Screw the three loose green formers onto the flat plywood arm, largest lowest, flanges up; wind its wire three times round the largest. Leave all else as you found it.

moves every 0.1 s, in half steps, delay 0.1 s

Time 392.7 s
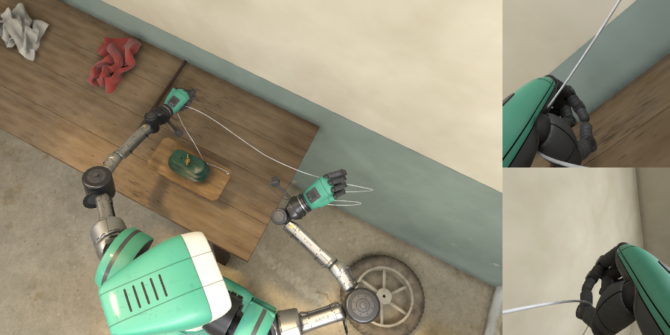C570 R580832367587522545520403510000t517540606i519550607m506545563r490543556l478542551e587842276 L457930479534583545451556434000t517461605i519445608m506457574r490460566l479461560e391876372

hold
hold
hold
hold
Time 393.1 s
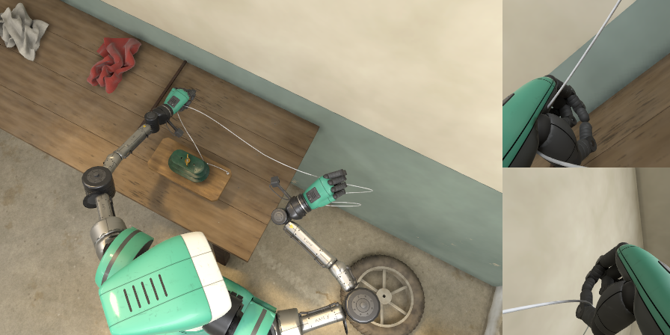C570 R580832367587522545520403510000t517540606i519550607m506545563r490543556l478542551e587842276 L457930479534583545451556434000t517461605i519445608m506457574r490460566l479461560e391876372

Lt500499501
hold
hold
hold
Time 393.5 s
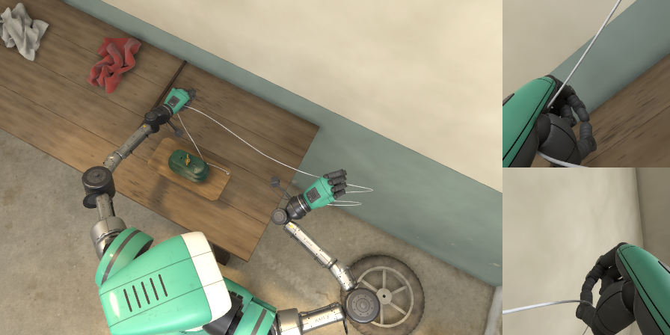C570 R580832367587522545520403510000t517540606i519550607m506545563r490543556l478542551e587842276 L457930479534583545451556434000t517460606i519445608m506457574r490460566l479461560e391876372

hold
Lt500501500
hold
hold
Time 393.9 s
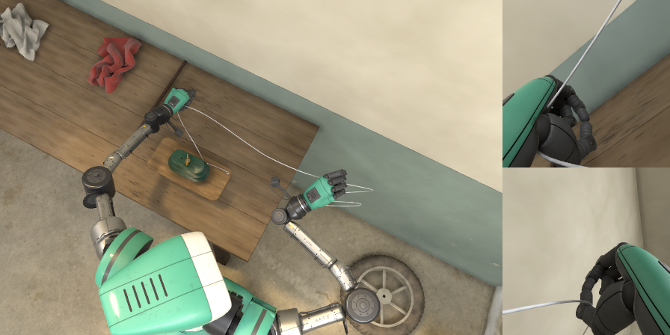C570 R580832367587522545520403510000t517540606i519550607m506545563r490543556l478542551e587842276 L457930479534583545451556434000t517460606i519445608m506457574r490460566l479461560e391876372

hold
L482506489497500503500t500502500i500498500
L463514473495500504500t500498500i500503500
L445522458493498504500t500496500i500505499
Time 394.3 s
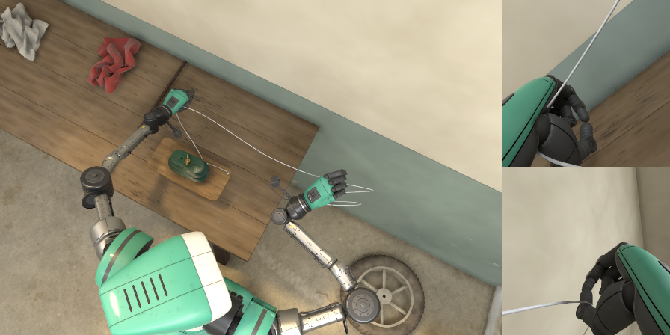C570 R581832368587522545520403510000t517540606i519550607m506545563r490543556l478542551e587842276 L453932476532584544450555433000t517461606i519445608m506457574r490460566l479461560e387875371

L434526446491498505500
L429522437493496504500t500496500i501505499
L431518430494494502500t500496500
L442510434497494500500t500495499i501505498
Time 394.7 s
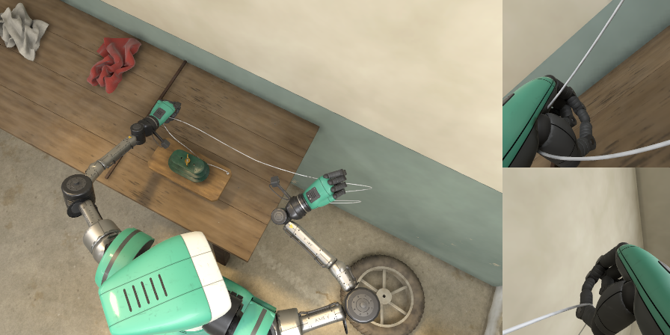C570 R580832368587522545520403510000t517540606i519550607m506545563r490543556l478542551e587842276 L438937464528587541451550428000t517459608i519448609m506457574r490460566l479461560e372874361

L454502442500494500500t501494499
L462500448502494499500t501495496i501506496m500500499r500500499l500500499
L466498452502494499500t502490493i502511493m500500497r500500497l500500498
L469500458502494499500t503485489i503516489l501500497
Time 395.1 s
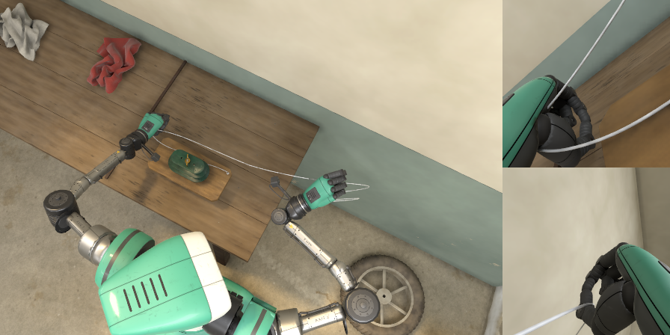C570 R580832367587522545520403510000t517540606i519550607m506545563r490543556l478542551e587842276 L430937452526586543456551426000t517458607i519448609m506457573r490460565l478461559e362876349

L480498475t503483488i503516488m501500497r500500497
L492500491m501500497r500500497l501499497
Lm500500497r500500497
Lm500500497r500500497l500500498
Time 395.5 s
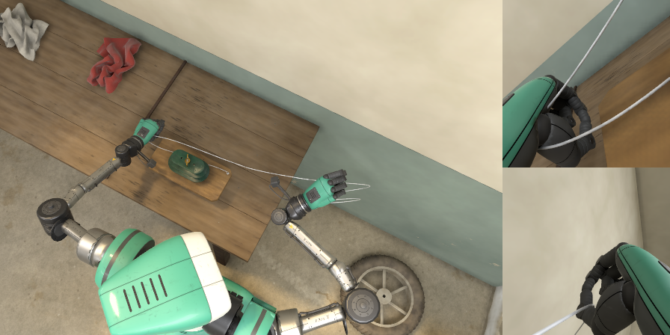C570 R580832367587522545520403510000t517540606i519550607m506545563r490543556l478542551e587842276 L427937449526586544457551426000t517458607i520449608m507457569r490460561l479460555e360876345

Lm500500497r500499497l500500498
Lm500500497l500500498
L496498498m500500497r500499498l500499498
Lr500499498l500499498
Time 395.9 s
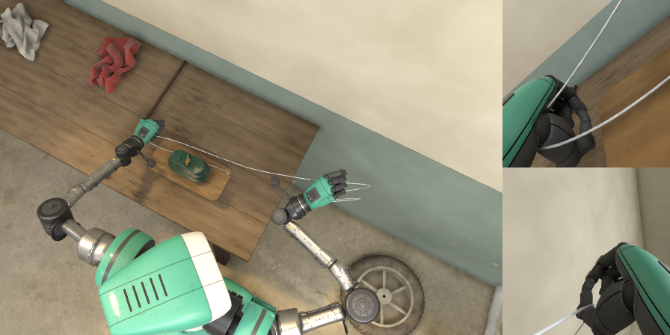C570 R580832367587522545520403510000t517540606i519550607m506545563r490543556l478542551e587842276 L427937449526586544457551426000t517458607i520449608m507456565r490459558l478460553e360876345

Lm500499498
Lr500499499l500499499
Lm500499499r500499499
Lr500499499
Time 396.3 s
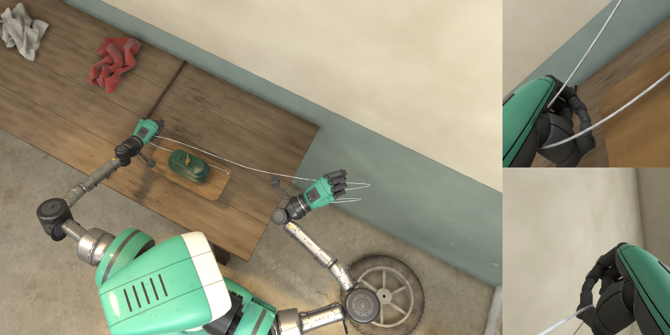C570 R580832367587522545520403510000t517540606i519550607m506545563r490543556l478542551e587842276 L427937449525586544457551426000t517458607i520449608m507455563r490458556l478458551e360876345

Lr500499499
hold
hold
hold
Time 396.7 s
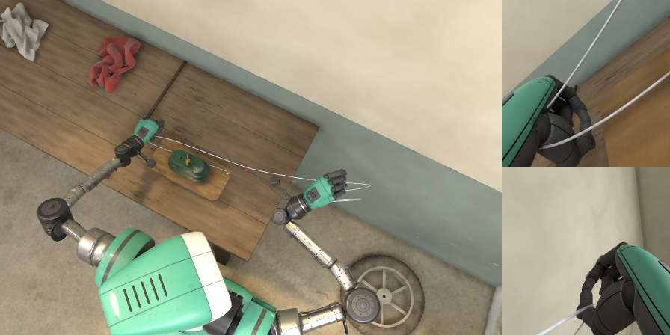C570 R580832367587522545520403510000t517540606i519550607m506545563r490543556l478542551e587842276 L427937449525586544457551426000t517458607i520449608m507455563r490457556l478458551e360876345

hold
hold
hold
hold
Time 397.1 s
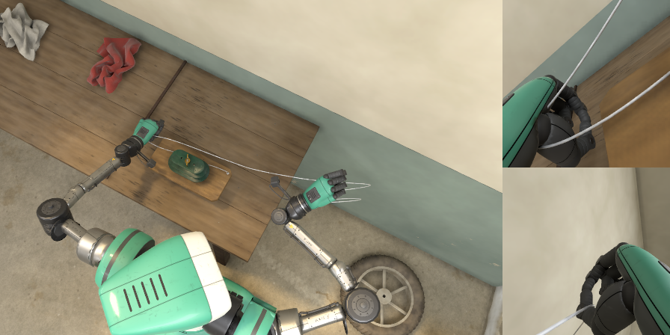C570 R580832367587522545520403510000t517540606i519550607m506545563r490543556l478542551e587842276 L427937449525586544457551426000t517458607i520449608m507455563r490457556l478458551e360876345

hold
hold
hold
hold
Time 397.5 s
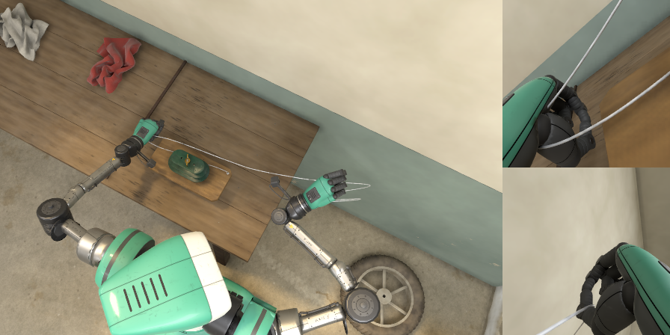C570 R580832367587522545520403510000t517540606i519550607m506545563r490543556l478542551e587842276 L427937449525586544457551426000t517458607i520449608m507455563r490457556l478458551e360876345

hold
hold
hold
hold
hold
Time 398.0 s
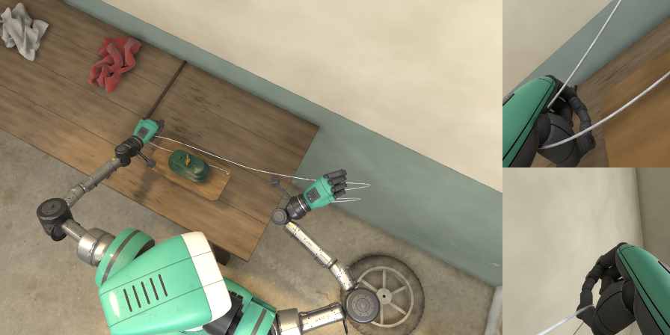C570 R580832367587522545520403510000t517540606i519550607m506545563r490543556l478542551e587842276 L427937449525586544457551426000t517458607i520449608m507455563r490457556l478458551e360876345

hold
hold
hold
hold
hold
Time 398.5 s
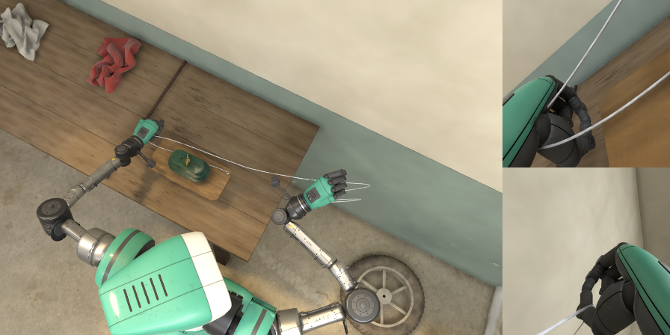C570 R580832367587522545520403510000t517540606i519550607m506545563r490543556l478542551e587842276 L427937449525586544457551426000t517458607i520449608m507455563r490457556l478458551e360876345

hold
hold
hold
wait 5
R499484490 L497484487507498496500
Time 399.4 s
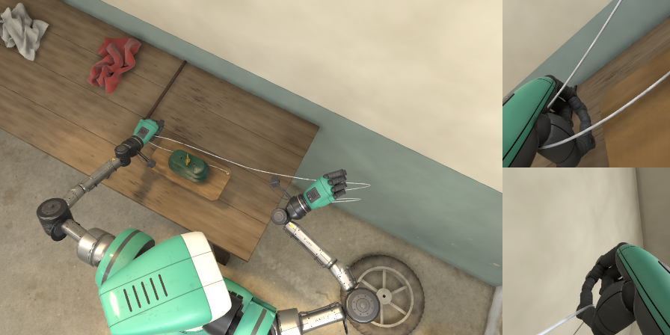C570 R580832367587522545520403510000t517540606i519550607m506545563r490543556l478542551e587842276 L427937449525586544457551426000t517458607i520449608m507455563r490457556l478458551e360876345

R500466482 L493468474516494491500e484532445
R499450472 L487456458522492486500e487558416
R498444464 L486446451528490483500
R497448463502502499500 L487448445532488485500
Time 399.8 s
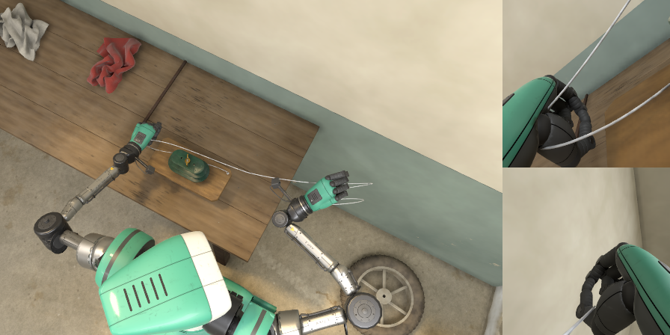C570 R580823362587522545520403510000t517540606i519550607m506545563r490543556l478542551e588839271 L425928442530576558466565432000t517458607i520449608m507455563r490457556l478458551e358887329

R497454466 L494452444535490485500
R499460466 L502460445536492484500
R501462465500502500500 L508464445536492484500
R504466462502502499500 L515464444536496484500
